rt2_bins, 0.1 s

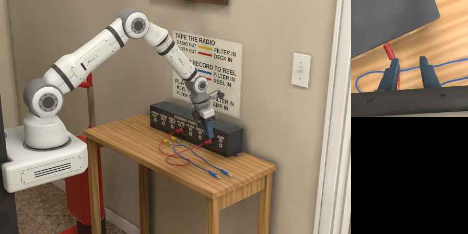R 716 -82 104, 24 -5 -97, -22 -98 0, 32. Camera -571 -1616 879, 56 76 -33, 81 -59 0

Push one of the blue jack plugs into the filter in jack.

0 126 122 128 128 129 113 181
